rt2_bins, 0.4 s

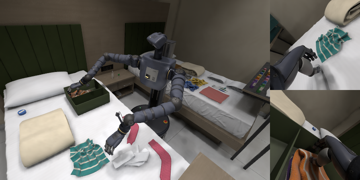R 588 -578 657, 30 -18 -94, 87 -35 34, 31, tips 16 24 124, 21 70 125, 4 69 126, -12 70 121, -28 72 109. L 747 134 687, 3 0 -100, -97 25 -3, 31, tips 15 -24 125, 21 -70 125, 4 -70 125, -12 -71 121, -27 -73 109. Base. Camera 1055 478 1437, -68 -47 -56, -60 79 7

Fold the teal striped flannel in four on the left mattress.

0 130 127 137 128 123 132 173 128 128 128 128 127 128 128 128 128 128 128 128 128 128 128 128 128 128 128 128 128 172 128 128 128 128 128 128 128 128 128 128 128 128 128 128 128 128 128 128
